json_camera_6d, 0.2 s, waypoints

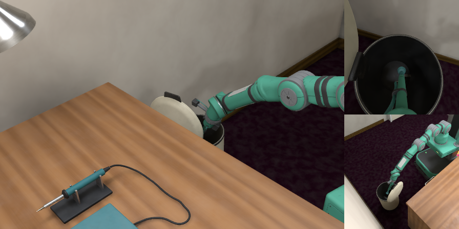R 104 121 1816, -27 51 82, 39 -72 57, 40. Camera 1435, -6 -81 -58
{"arm": {"position": [0.104, 0.121, 1.816], "rotation": [-0.882, -0.471, 0.006, 0.389, -0.720, 0.575], "gripper": 0.040}}

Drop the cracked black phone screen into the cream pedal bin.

{"arm": {"position": [0.101, 0.041, 1.762], "rotation": [-0.884, -0.468, 0.007, 0.386, -0.719, 0.579], "gripper": 0.040}}
